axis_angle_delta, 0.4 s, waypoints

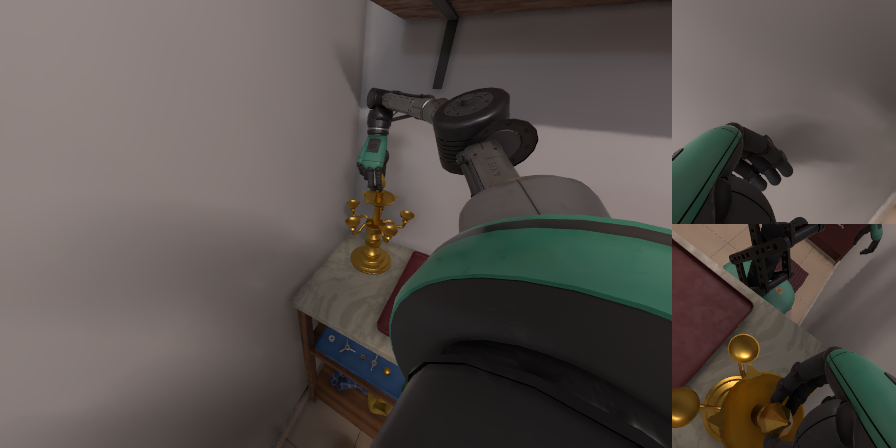R 411 -611 319, 1 -36 -93, -28 90 -35, 24, tips 14 26 124, 24 66 126, 6 64 125, -10 40 61, -21 39 56. L 268 230 -13, -3 4 -100, -100 5 3, 39, tips 15 -20 124, 21 -74 125, 4 -74 126, -12 -75 122, -28 -76 109. Base. Head -46 34. Camera 70 -64 604, 57 -59 -57, -72 -70 1

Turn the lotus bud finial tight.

right position: 0.0 -0.1 0.0; rotation: -0.01 -0.01 -1.00 47.2; gripper: 1.0; thumb: 0.3 1.3 -0.3; index: -0.1 -0.8 -0.2; middle: 0.0 -0.5 -0.2; ring: 0.0 0.1 -0.4; little: 0.0 0.1 -0.3
left thumb: 0.0 0.0 0.0; index: 0.0 0.0 0.0; middle: 0.0 0.0 0.0; ring: 0.0 0.0 0.0; little: 0.0 0.0 0.0
base: 0.0 0.0 0.0
